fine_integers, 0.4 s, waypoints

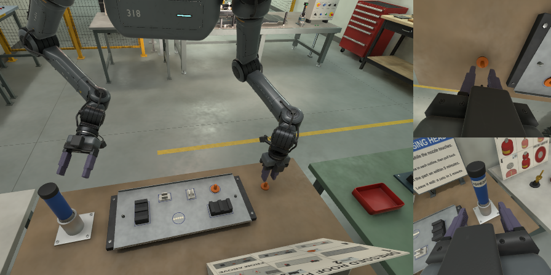R 283 -294 181, 89 -11 -45, -12 -99 0, 72. L 195 399 68, 0 0 -100, 21 -98 0, 31. Base. Camera 751 101 758, -75 5 -66, 2 100 5
28290,-29376,18134,26207,-1583,16087,7230,19543,39885,6838,31196,3326,62,3061,0,0,0

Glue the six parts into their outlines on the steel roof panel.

28274,-29375,18122,26204,-1586,16088,7230,19716,39784,2966,31221,3303,71,3061,-4,0,1
